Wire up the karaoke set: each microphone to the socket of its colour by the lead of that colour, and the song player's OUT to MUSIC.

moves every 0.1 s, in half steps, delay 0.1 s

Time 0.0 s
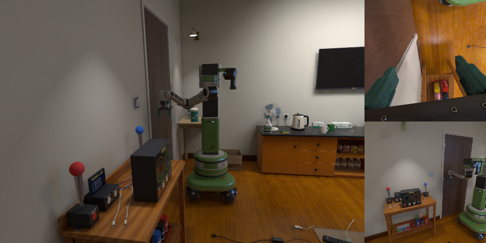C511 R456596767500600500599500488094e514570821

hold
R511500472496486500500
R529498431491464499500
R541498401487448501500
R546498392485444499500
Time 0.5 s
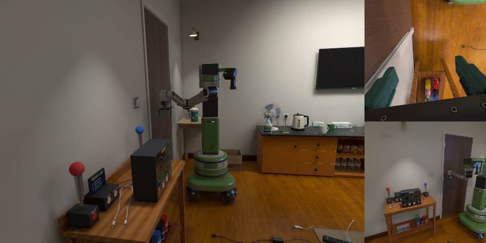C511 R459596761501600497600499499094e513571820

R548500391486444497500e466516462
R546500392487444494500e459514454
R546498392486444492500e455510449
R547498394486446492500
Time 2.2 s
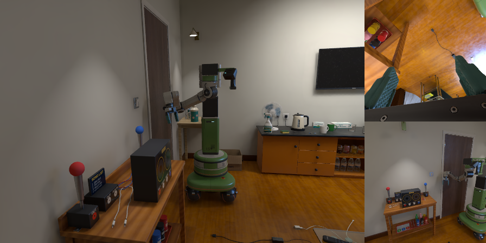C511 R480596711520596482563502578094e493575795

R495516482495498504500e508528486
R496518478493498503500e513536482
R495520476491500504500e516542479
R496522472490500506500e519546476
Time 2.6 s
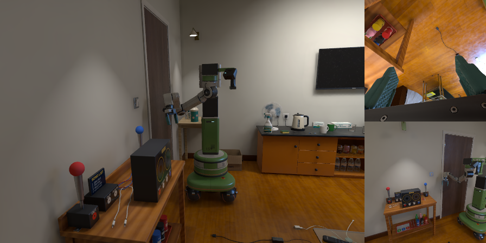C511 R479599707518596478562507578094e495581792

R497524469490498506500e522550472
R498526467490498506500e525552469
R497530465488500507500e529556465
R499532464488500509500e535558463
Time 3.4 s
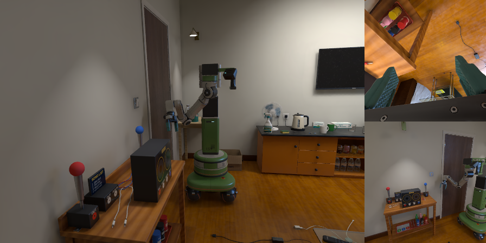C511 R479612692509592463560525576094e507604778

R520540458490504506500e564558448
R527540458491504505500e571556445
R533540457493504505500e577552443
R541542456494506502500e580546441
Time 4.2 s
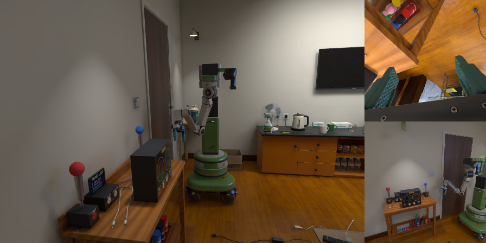C511 R495629674503588453564535569094e538624755

R582532456498508494500e605516449
R587530460500506494500e606508453
R591526465501506491500e608500457
R596524470503506490500e608494463
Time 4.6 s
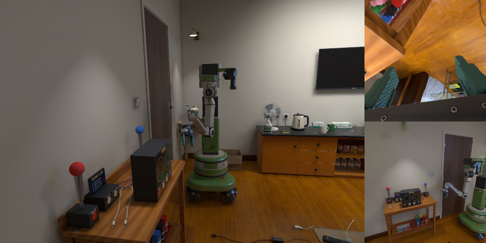C511 R512636665505587451569533565094e560628744

R595518474503506492500
R599516479505504492500
R599512484505504492500e605476477
R598508488506504493500e604470480
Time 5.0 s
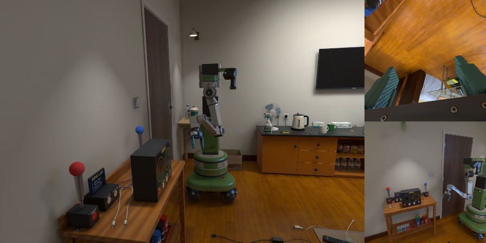C511 R530640660508588453573527563094e582626737

R598502492508502493500e599464484
R595500498510502492500e593460490
R591498504510502492500e588456494
R588494507508500493500e583456498
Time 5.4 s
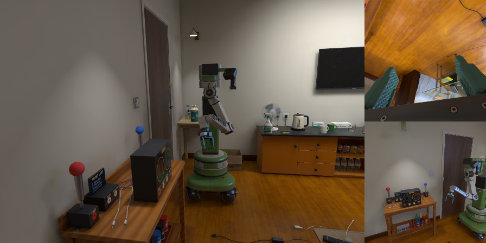C511 R550641658512590457575520563094e603618733

R583492509509500495500e575454499
R579490510509498495500e569454501
R573488513509498495500e563454503
R567486513509498495500e557454504
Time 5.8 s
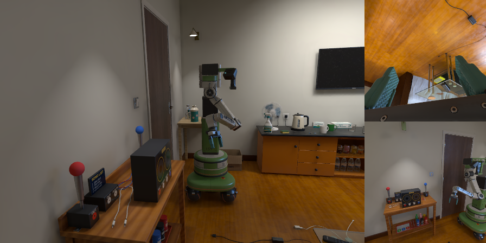C511 R570639660517592464576512564094e620609734

R561486515509498495500e551454504
R557486515509498495500e545458506
R551486515507498497500e540462508
R544486513507498497500e533466507
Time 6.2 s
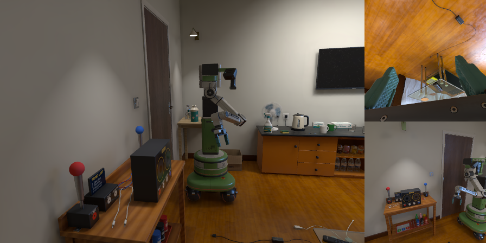C511 R582636663520593469575505565094e631599735

R537488514506498498500e526468507
R530490512506498498500e522474507
R523492510e517478504
R517492506504498499500e513484501
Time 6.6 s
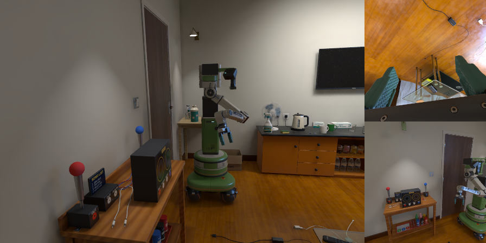C511 R590634666522594473575501567094e637593737

R512494504e508488499
hold
hold
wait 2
B502501499
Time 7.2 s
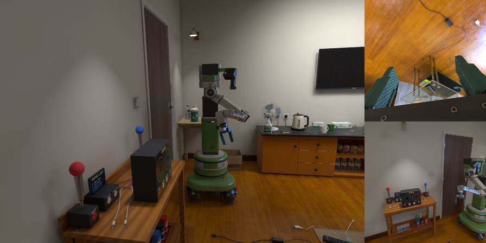C511 R592633667523594475574500567094e639590737

B505502498
B508503498
B511504497
B514505496
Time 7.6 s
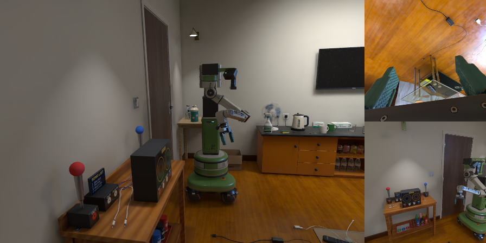C511 R592633664523594475574500567094e639590735

B517507495
B519508494
B522508493
B524509492
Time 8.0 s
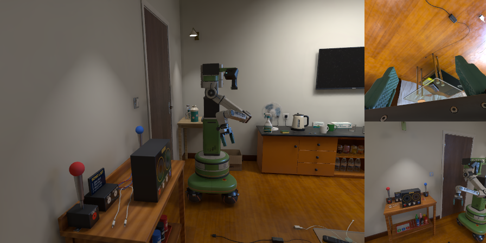C511 R591633656522594474576500565094e640590726

B527510492
B529511491
R500500500 B531512490
B534513489
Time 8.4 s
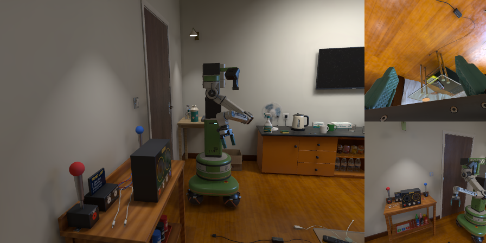C511 R589633642521594474577500563094e640590713

B536514489
B537514489
B539515488
B541515487
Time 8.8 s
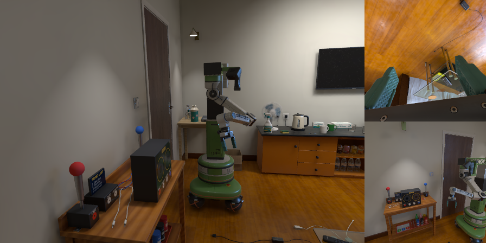C511 R587633628521594473579500561094e640590694

B542516487
B543516487
B544517487
B544517486
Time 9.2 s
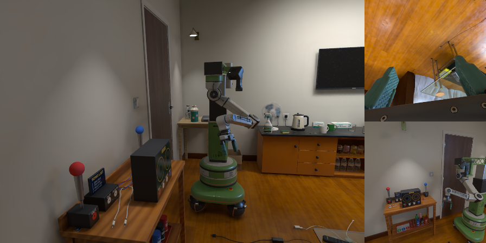C511 R583633606519594472582500557094e638590673

B545517486
B546517486
B546517486
B546517486
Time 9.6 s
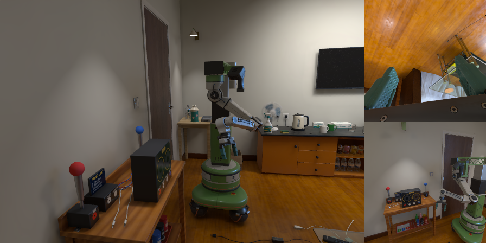C511 R578633585518594471584500554094e636590650

B546517486
B545517486
B545517486
B544517486
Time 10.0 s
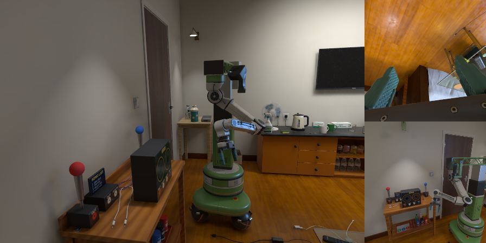C511 R572633564517594471586500550094e633590626

B543517486
B542516487
B541515488
B539515488
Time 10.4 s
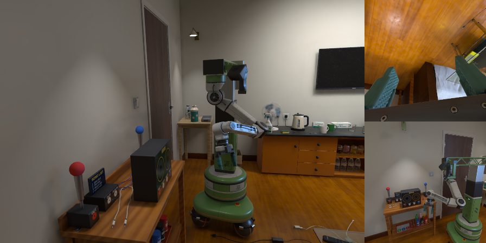C511 R565633545516594470588500547094e629590604

B537514488
B536514489
B534513489
B532512490
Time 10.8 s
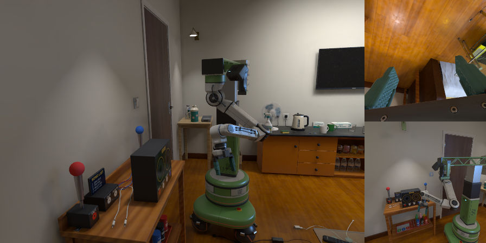C511 R559633528515594469590500543094e625590585

B530511491
B528510492
B525510492
B522509493
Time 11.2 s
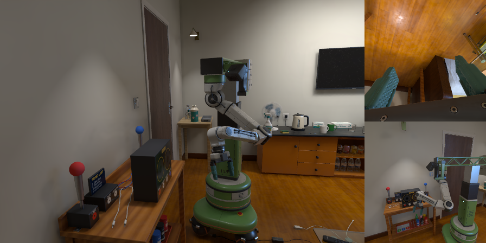C511 R554633516514594469591500541094e621590570

B520508494
B517506495
B514505495
B511504496
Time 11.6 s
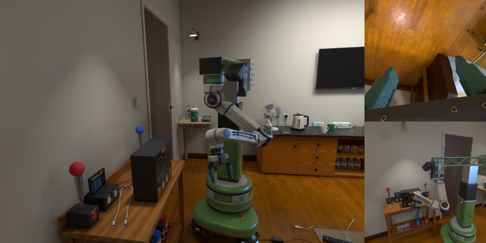C511 R551633508513594469592500539094e618590559

B509504497
B506503498
hold
B503503498
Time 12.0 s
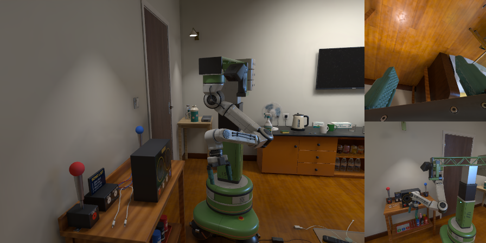C511 R549633504513594469592500539094e617590555

B509511492
B517521484
B525530477
B531537472
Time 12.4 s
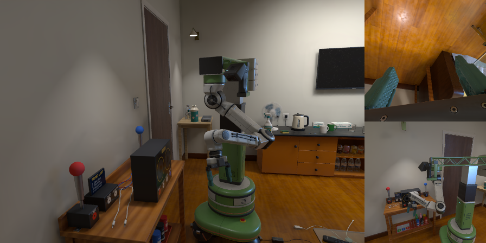C511 R547633498512594468594500535094e617590549

B536542468
B538545465
B539546464
B538545466
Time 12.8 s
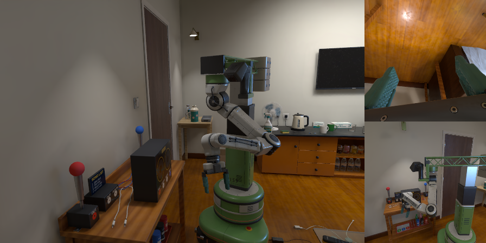C511 R539633480509594467597500526094e614590525

B535542469
B531536472
B524529478
B516520485
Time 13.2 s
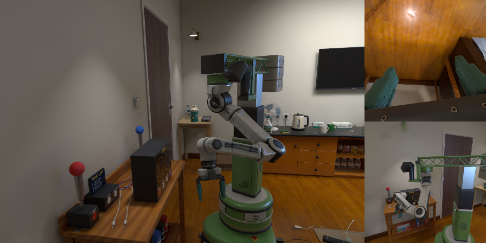C511 R531633465506594467599500517094e609590501

B508510493
hold
R501498502
hold
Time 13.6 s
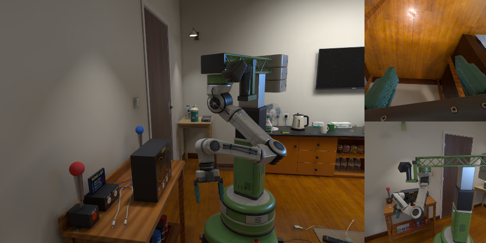C511 R529633461505594466599500515094e607590494

hold
R475500497500500500460
R447502490500500500460
R420504488500502500460e428500440
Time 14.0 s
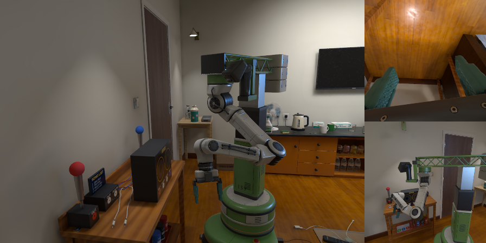C511 R526633461505594466599500515094e606591493

R408504484e416486427
R399502483498500501460e406474423
R395502483498500501460e401474431
R394502485498502501460e396484446
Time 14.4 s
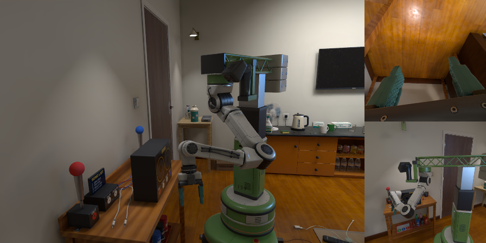C511 R506634457505594466599500515070e589589479

R394504485500502500460e396496463
R394502487500502500467e396498474
R395502489e397494482
R394502491e397492488
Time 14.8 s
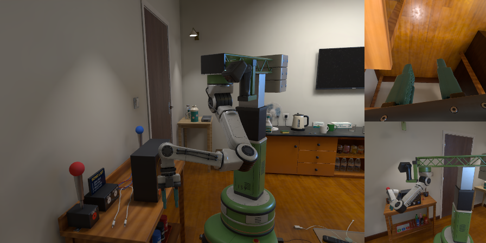C511 R484634455505594466599499514034e566587470

R393502496498500501500e396490493
R394502502e396488497
R396500508496500501500e401486504
R395500512e399484511
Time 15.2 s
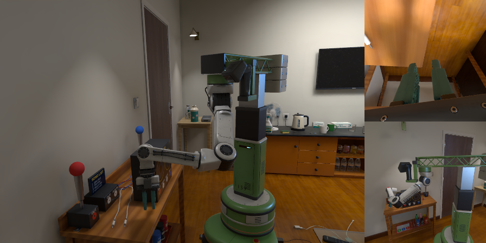C511 R462635454506594466599499514024e544585468

R395502517e398482518
R396506519498500501500e398480524
R398506520e400478530
R408508522
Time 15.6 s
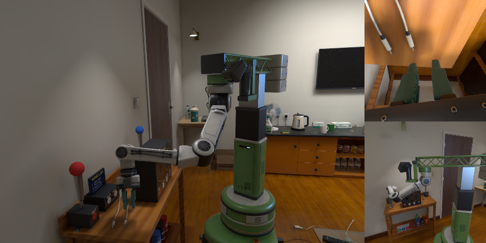C511 R440636458506593464599499514024e522581472

R420512520496502501500
R444518515
R465522509
R486516503
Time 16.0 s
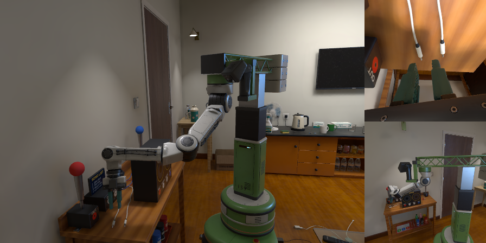C511 R425639462505593463599500514024e505577479

R496506501500500500500
hold
hold
hold
R501522485
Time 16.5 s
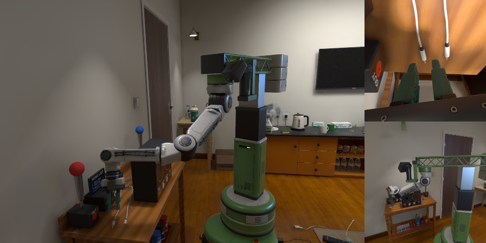C511 R424640462505593463599500514024e503578481

R498544473
R498552477
R499544492
R500536500
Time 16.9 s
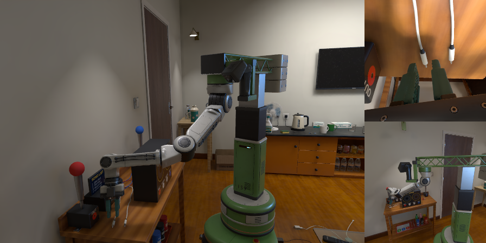C511 R423648459506593463599500514024e502579483

R500526500
R500512500
R500504500
hold
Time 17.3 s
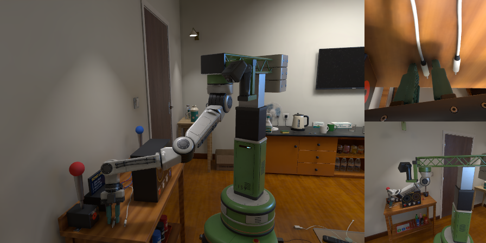C511 R423653458506593463599500514024e501581485

R500500500500502500476
hold
hold
hold
hold
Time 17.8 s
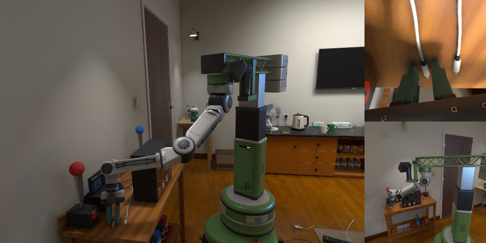C511 R423654458505593463599500513024e502581485

hold
hold
hold
hold
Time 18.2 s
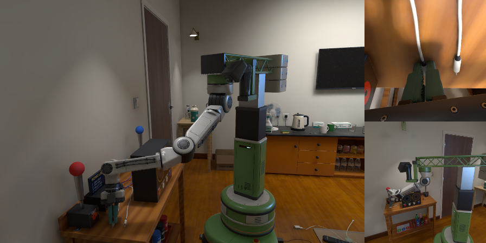C511 R423654459505593463599500513009e502581485

hold
R500476500500502500500e506488487
R501454502500508500500e513482478
R499446503500518500500
R498458505500530500500
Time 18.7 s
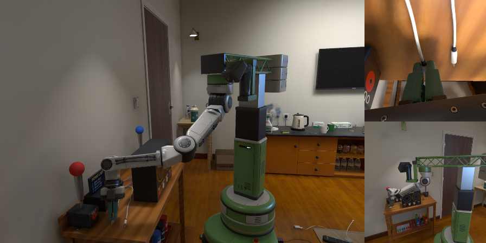C511 R423649459504593463599500511009e503579482

R494468507500544500500
R493476509500554500500
R492484512500562500500
R492490514500564500500e538498477
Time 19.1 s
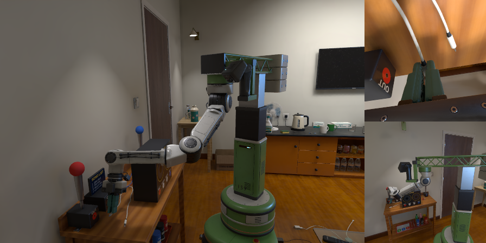C511 R422642460493593463598500481009e509579477

R492494514500564500500e536496477
R493494516502564499500e533498481
R494496517502566499500e532500483
R494496517500566500500e529498487
